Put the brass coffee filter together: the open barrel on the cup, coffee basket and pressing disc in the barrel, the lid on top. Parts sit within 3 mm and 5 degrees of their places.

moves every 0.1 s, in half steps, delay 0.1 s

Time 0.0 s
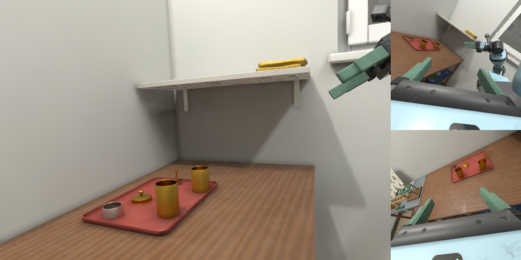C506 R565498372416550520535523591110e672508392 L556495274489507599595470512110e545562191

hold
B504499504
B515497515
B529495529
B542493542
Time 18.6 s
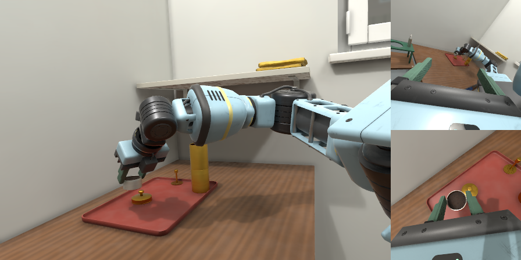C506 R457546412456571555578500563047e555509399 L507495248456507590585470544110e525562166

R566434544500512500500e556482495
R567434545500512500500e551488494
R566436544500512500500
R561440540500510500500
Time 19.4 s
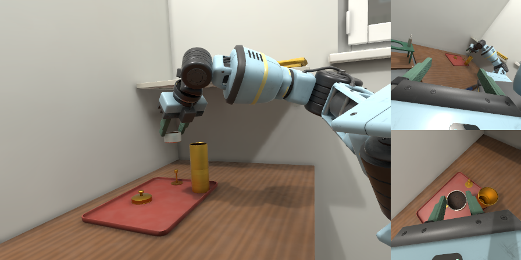C506 R481522428464572560586500552047e576501396 L507495248456507590585470544110e525562166

R505494504502502499500
hold
hold
hold
R516500511500502500500
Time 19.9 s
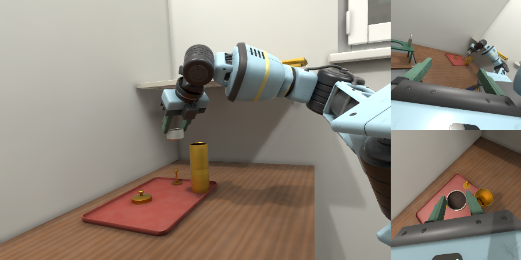C506 R483520429465571561587500550047e577500396 L507495248456507590585470544110e525562166

R537502524500504500500e532506494
R557502537498506501500e546510490
R566506544498506501500e551508487
R557516537500506500500e546508487
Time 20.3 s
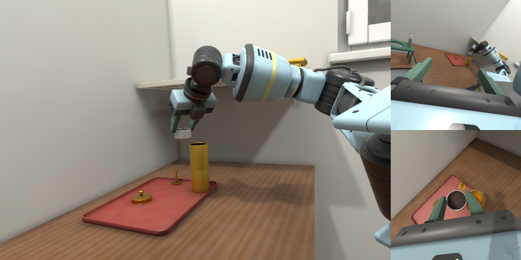C506 R488520433466571561587500548047e583501394 L507495248456507590585470544110e525562166

R539526525
R517530513499502498500
R505530504
R500528500
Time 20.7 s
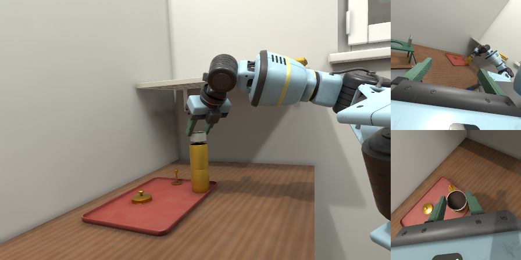C506 R499524440468572562589500545047e591503392 L507495248456507590585470544110e525562166

R500522500
R500512500
R500504500
hold
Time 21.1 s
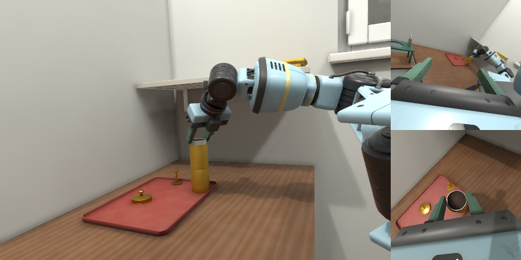C506 R499530440468572562589500545047e591504392 L507495248456507590585470544110e525562166

hold
R500500500500500500511
hold
hold
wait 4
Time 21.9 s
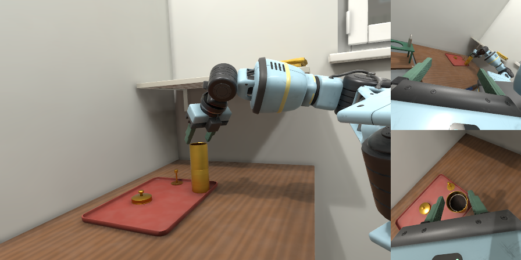C506 R499530440468572562589500545058e591504392 L507495248456507590585470544110e525562166

hold
R500490500
R500468500500502500500
R491458508498508501500
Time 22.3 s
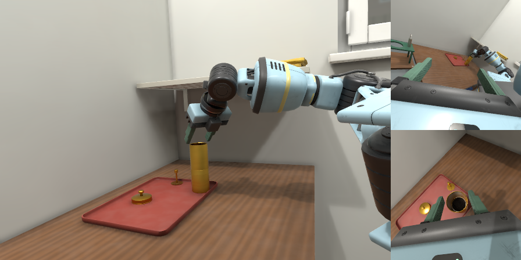C506 R499529440469572562589500545058e591504392 L507495248456507590585470544110e525562166

R475462520493520500500e442488518
R460482530488528500500
R453504534486534500500
R455516533486536500500
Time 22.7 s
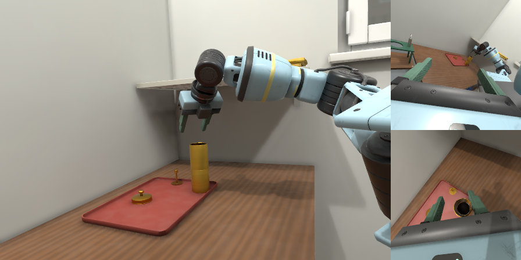C506 R495522443475574562593502536058e581501395 L507495248456507590585470544110e525562166

R458522531488534500500
R463528528488534500500
R467534523487534499500
R472540520486534500500
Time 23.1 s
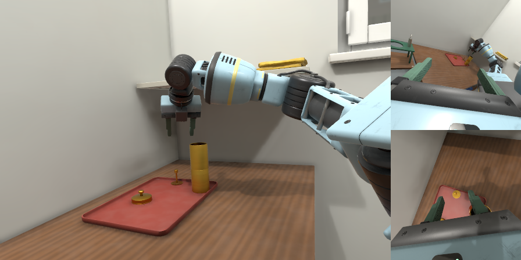C506 R485527451493581558600504507058e561502398 L507495248456507590585470544110e525562166

R477546517487536501500
R482550513488536500500e430546497
R486554509487534499500
R490552506488530500500
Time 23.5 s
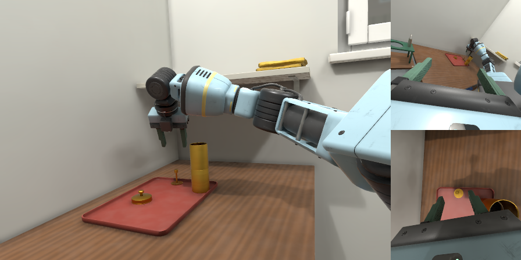C506 R480535454506587550598503483058e544510398 L507495248456507590585470544110e525562166

R495546503490526499500
R497534502493518500500
R498520501497510499500
hold
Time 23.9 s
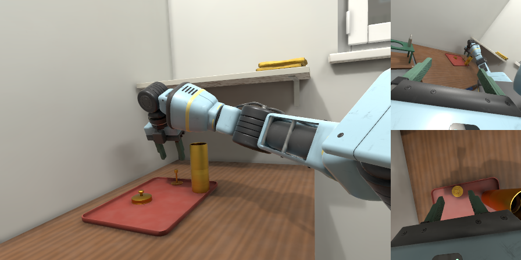C506 R478547455516591539592500461058e534519396 L507495248456507590585470544110e525562166

hold
R500500500500500500500
hold
hold
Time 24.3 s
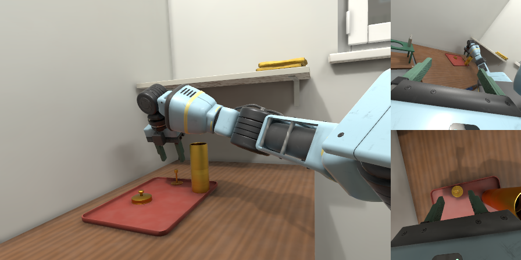C506 R479547455517591538591500459058e533519396 L507495248456507590585470544110e525562166

R503516508500500500476
R506536517
R506542520
R505536516
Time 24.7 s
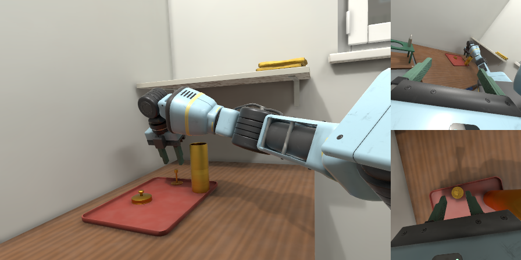C506 R479551457518591538591500459038e534518396 L507495248456507590585470544110e525562166

R504524510
R503510505
hold
hold
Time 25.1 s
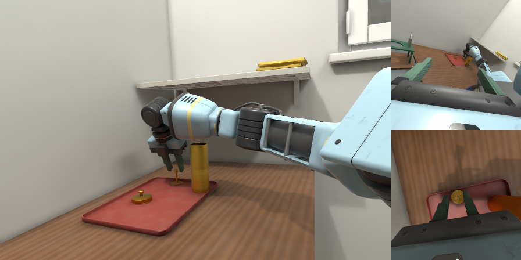C506 R480557459518591538591500459034e535518397 L507495248456507590585470544110e525562166

hold
R500500500500500500466
hold
hold
hold
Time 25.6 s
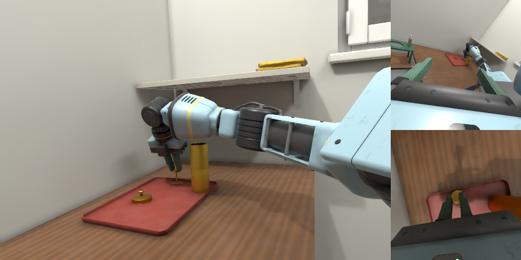C506 R480557459518591538591500459012e535518397 L507495248456507590585470544110e525562166

hold
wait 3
R497490499500498500500
R495470496500496500500
R492450491500490500500
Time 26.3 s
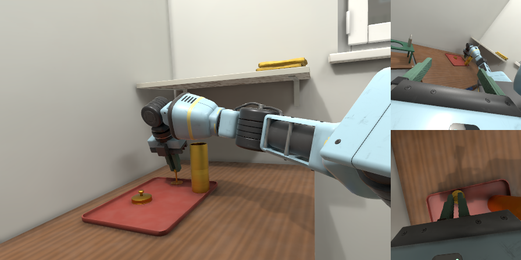C506 R480556459517591538591500459011e535518397 L507495248456507590585470544110e525562166

R488436481500478500500
R483436473500470500500
R482444471500466500500
R484452470500462500500
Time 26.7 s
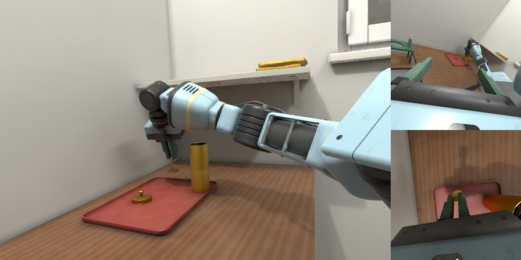C506 R477544455511591540596500473011e535517397 L507495248456507590585470544110e525562166

R487454468500462500500
R496448464500464500500
R506442461500464500500
R521436458500466500500
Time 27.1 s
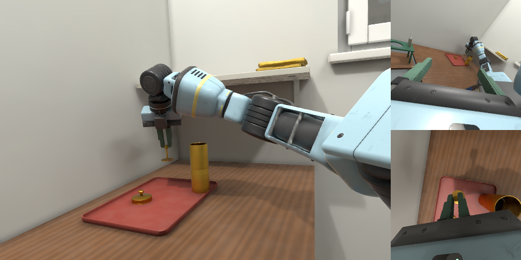C506 R474533448500591542600500501011e541512398 L507495248456507590585470544110e525562166

R537432458500470500500
R539438464500476500500e562456496
R531456474498482501500e552456493
R518474484498490501500e529464493
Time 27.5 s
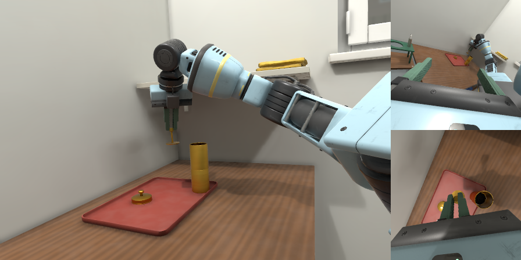C506 R481519440490590542597500524011e553503398 L507495248456507590585470544110e525562166

R507486493500496500500e516478495
R501494497500498500500e507488496
hold
hold
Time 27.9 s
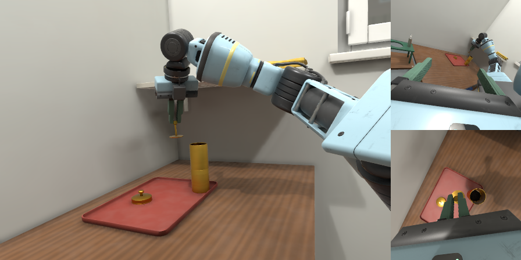C506 R483515437488591540596500529011e558498397 L507495248456507590585470544110e525562166

hold
hold
R517500501
R537502503
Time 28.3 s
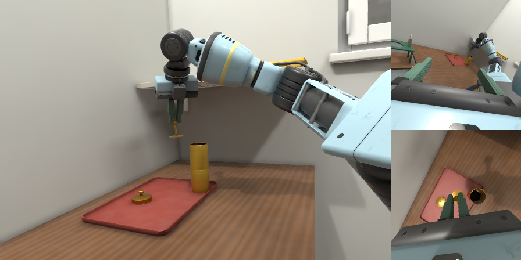C506 R484515438488591540596500529011e558498397 L507495248456507590585470544110e525562166

R558502506
R568504507
R557516504
R537530503
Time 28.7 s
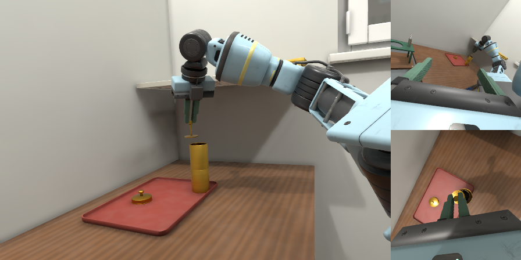C506 R496516439487591541596501529011e569498396 L507495248456507590585470543110e525562166

R515542502
R504548500
R500550500
R500546500
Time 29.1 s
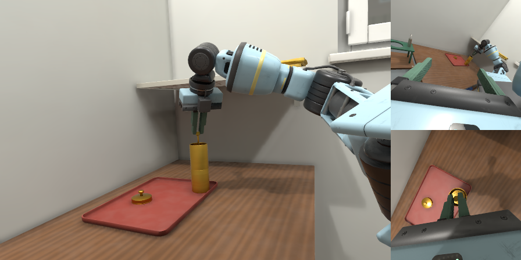C506 R499525439488591540596500529011e576501396 L507495248456507590585470544110e525562166

R500536500
R500526500
R500522500
R500520500
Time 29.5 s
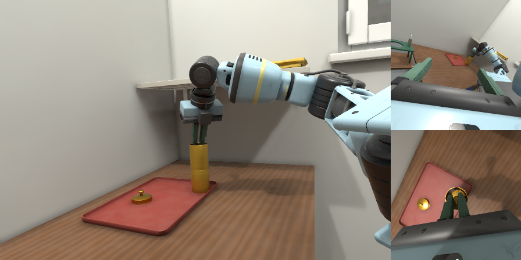C506 R499533439488591540596500529011e578503396 L507495248456507590585470544110e525562166

hold
R500502500
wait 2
R500500500500500500510
R500500500500500500506
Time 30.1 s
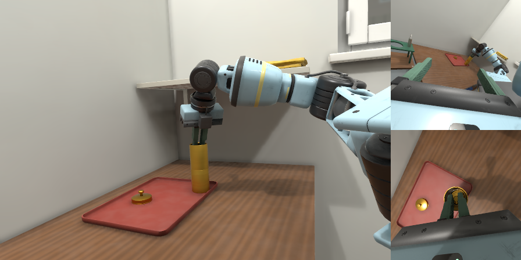C506 R499535439488591540596500529011e579503396 L507495248456507590585470544110e525562166

hold
hold
R500490500
R500470500
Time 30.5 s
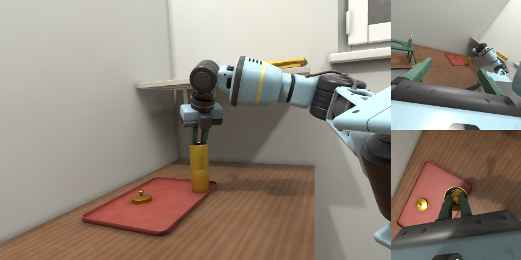C506 R499535439488591540596500529017e579503396 L507495248456507590585470544110e525562166

R496446498
R487428491503496501500
R466442479507490503500
R434484463513480506500e474508507
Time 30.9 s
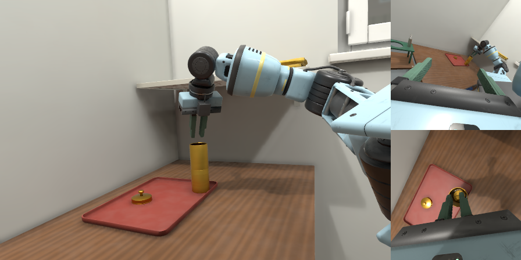C506 R498524438487590541595500530017e576500396 L507495248456507590585470544110e525562166

R417528455518474510500
R420558456518472510500
R429572459516472511500
R433578462516472511500
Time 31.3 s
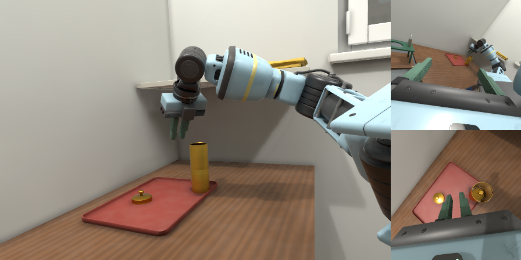C506 R483528430474584548589501546017e571503397 L507495248456507590585470544110e525562166

R437580464516472511500
R440576465516474511500
R453560471513480509500e484516505
R464544478509486506500
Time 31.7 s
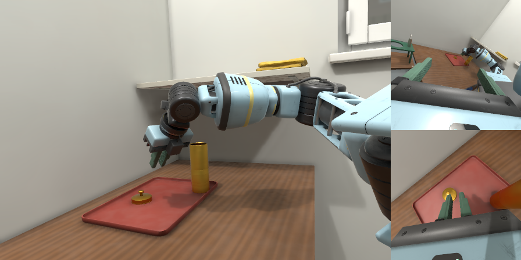C506 R470543422459576550579501562017e570505398 L507495248456507590585470544110e525562166

R478526488507490503500
R491514494
R496504498
hold
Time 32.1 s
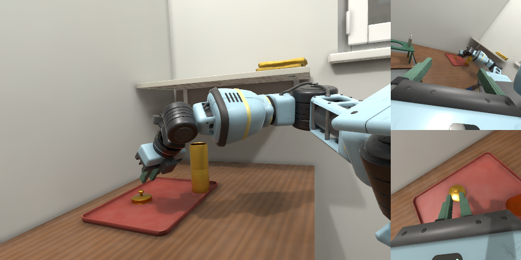C506 R464551418451571551572500569017e567507399 L507495248456507590585470544110e525562166

hold
hold
R494512509500500500523
R485524517
